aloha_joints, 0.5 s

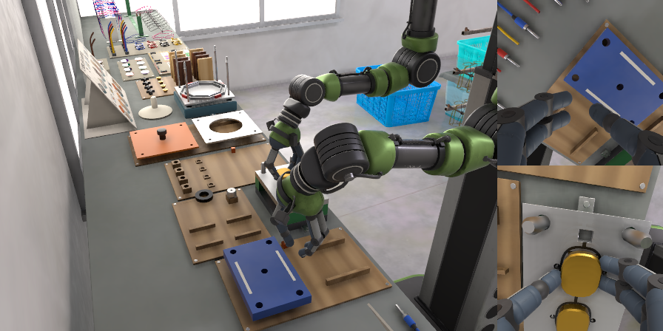R joints -2 -10 104 9 -56 166, 464 -193 87, -1 0 -100, -97 -23 1, 36, tips 0 -27 145, 12 28 146, -12 25 147. L joints 1 15 89 33 -80 125, 597 169 166, 0 0 -100, 58 -82 0, 18, tips 0 18 145, 12 -17 146, -12 -17 146. Torso joints 784. Base. Camera 888 746 737, -28 -81 -52, -94 34 -3
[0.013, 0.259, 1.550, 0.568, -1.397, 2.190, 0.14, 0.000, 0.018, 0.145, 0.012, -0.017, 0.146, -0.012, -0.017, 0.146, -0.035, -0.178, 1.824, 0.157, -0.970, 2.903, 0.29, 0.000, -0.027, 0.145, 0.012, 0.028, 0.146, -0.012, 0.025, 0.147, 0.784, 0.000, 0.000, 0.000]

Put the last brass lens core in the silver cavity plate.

[0.013, 0.258, 1.550, 0.568, -1.397, 2.190, 0.15, 0.000, 0.018, 0.145, 0.012, -0.017, 0.146, -0.012, -0.017, 0.146, -0.037, -0.178, 1.814, 0.150, -0.959, 2.914, 0.18, 0.000, -0.026, 0.145, 0.012, 0.027, 0.146, -0.012, 0.024, 0.147, 0.784, 0.000, 0.000, 0.000]
